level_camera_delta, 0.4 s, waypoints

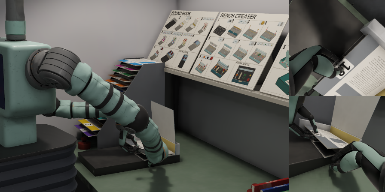R 29 661 1802, -32 81 48, 50 -29 82, 5, tips 13 30 105, 18 48 106, 3 48 105. L -37 624 1904, 72 60 35, 54 -80 26, 2, tips 12 -32 103, 19 -47 105, 5 -46 106. Base. Camera 1507, 0 20 98, 100 0 0

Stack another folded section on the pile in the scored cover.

R498499504500500500505t500500500i501510502m500500500 L499500503497500506507t500505500i500497500m500496500 B500500500
